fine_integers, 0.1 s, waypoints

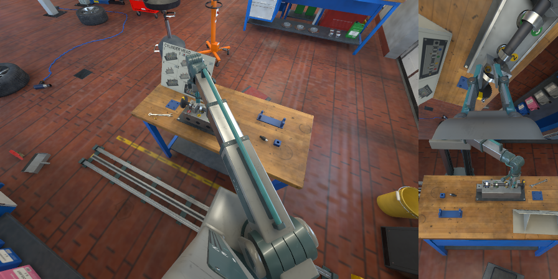R 556 557 161, 0 0 -100, -84 -55 0, 21. Base. Head 27 60. Camera 14 200 777, 45 23 -87, 46 -89 0
55579,55683,16127,27652,-14902,-41,2141,0,0,0,4739,10459

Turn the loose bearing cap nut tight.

55589,55618,16025,28962,-12170,-37,645,8,-6,1,4603,10459
